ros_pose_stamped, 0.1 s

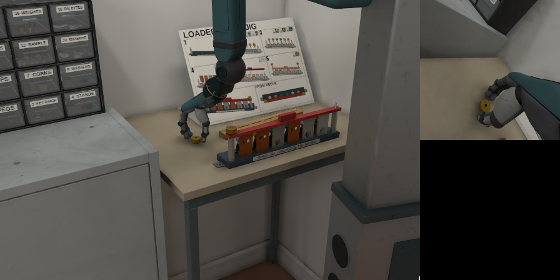R 435 297 21, 2 -2 -100, 78 62 0, 38, tips 15 21 124, 24 74 125, 7 74 125. Base. Camera -722 516 551, 89 -20 -42, -23 -97 -2
pose: {position: {x: 0.4352, y: 0.2966, z: 0.0214}, orientation: {x: 0.435, y: 0.900, z: -0.005, w: 0.011}}
gripper: {position: 0.0381}
thumb: {thumb_x: 0.0148, thumb_y: 0.0207, thumb_z: 0.1240}
index: {index_x: 0.0237, index_y: 0.0736, index_z: 0.1254}
middle: {middle_x: 0.0068, middle_y: 0.0739, middle_z: 0.1249}
base: {forward: 0.0000, left: 0.0000, turn_left: 0.000}

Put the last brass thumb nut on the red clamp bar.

pose: {position: {x: 0.4353, y: 0.2966, z: 0.0170}, orientation: {x: 0.435, y: 0.900, z: -0.005, w: 0.011}}
gripper: {position: 0.0378}
thumb: {thumb_x: 0.0149, thumb_y: 0.0205, thumb_z: 0.1240}
index: {index_x: 0.0237, index_y: 0.0733, index_z: 0.1253}
middle: {middle_x: 0.0068, middle_y: 0.0740, middle_z: 0.1248}
base: {forward: -0.0001, left: 0.0000, turn_left: 0.000}
